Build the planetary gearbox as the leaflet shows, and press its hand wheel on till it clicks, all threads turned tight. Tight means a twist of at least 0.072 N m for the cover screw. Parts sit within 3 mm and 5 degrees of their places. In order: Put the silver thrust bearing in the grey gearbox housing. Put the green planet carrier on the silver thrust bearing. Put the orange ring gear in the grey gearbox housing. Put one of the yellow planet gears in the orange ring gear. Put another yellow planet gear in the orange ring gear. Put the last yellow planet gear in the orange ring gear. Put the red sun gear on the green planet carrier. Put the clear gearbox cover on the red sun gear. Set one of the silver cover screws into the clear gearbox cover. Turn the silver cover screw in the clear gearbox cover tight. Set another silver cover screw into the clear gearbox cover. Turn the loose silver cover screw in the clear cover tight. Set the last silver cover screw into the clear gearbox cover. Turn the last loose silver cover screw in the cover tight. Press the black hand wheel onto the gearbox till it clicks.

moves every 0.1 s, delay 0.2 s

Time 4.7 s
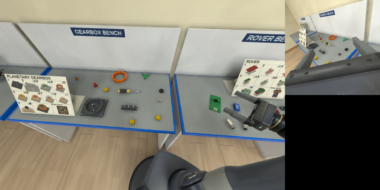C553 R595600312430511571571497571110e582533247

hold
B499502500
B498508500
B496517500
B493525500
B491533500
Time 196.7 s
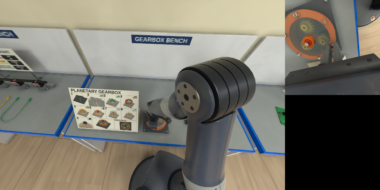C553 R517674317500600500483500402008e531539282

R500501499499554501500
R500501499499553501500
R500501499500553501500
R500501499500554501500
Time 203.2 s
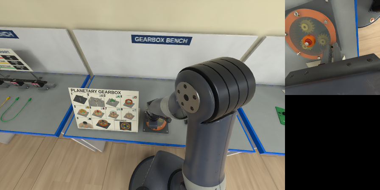C553 R517674317501600500485500401008e531539282

R499500499500554502500
R499500500500554502500
R499500500500554501500
R500500500500555501500
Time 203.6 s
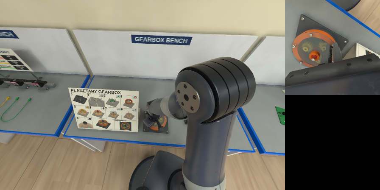C553 R517674317500600500419500442008e531539282

R500500500500554501500
R500500500500553501500
R500500500500553501500
R500500500500553501500
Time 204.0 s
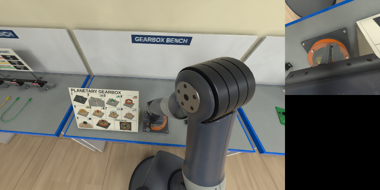C553 R517674317501600500402501520008e531539282

R500500499501554501500
R500500499501553501500
R500500499500554501500
R500500499500551501500
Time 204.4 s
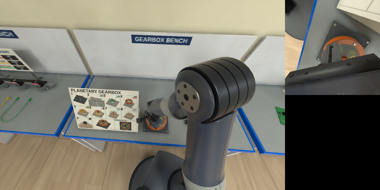C553 R517674317501600500447500585008e531539282

R500500499500540501500
R500500499500527501510
R500500499500514501507
hold
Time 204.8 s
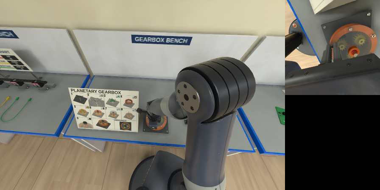C553 R517674317500600500510500599008e531539282

R501500499500500500500
R501500500500496500500
R500499500500477500500
R501499499500457500500
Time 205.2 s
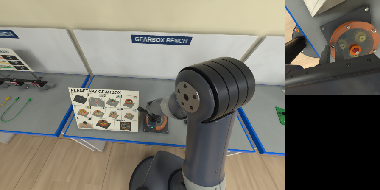C553 R517674317500600500517500598015e531539282

R501499499501448499500
R501500499501446499500
R500500499500446500500
R501500499500446500500
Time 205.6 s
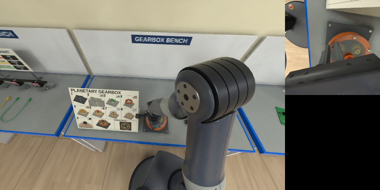C553 R517674317500600500456500590015e531539282

R501499500500447500500
R501499500500447499500
R501499500501447499500
R501500499500446500500
